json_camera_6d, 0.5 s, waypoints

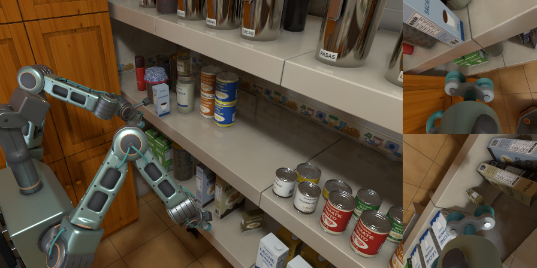R 20 336 1139, 38 35 86, -15 -89 43, 40. L -270 -65 1306, 22 21 95, 19 95 -25, 40. Camera 1164, 2 -84 -55
{"right": {"position": [0.020, 0.336, 1.139], "rotation": [-0.913, 0.290, 0.287, -0.150, -0.892, 0.425], "gripper": 0.040}, "left": {"position": [-0.270, -0.065, 1.306], "rotation": [0.957, -0.237, -0.165, 0.191, 0.948, -0.254], "gripper": 0.040}}

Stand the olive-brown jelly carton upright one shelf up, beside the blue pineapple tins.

{"right": {"position": [0.014, 0.400, 1.251], "rotation": [-0.740, 0.009, 0.673, 0.039, -0.998, 0.056], "gripper": 0.040}, "left": {"position": [-0.258, -0.109, 1.327], "rotation": [0.878, 0.078, -0.471, 0.016, 0.981, 0.191], "gripper": 0.040}}
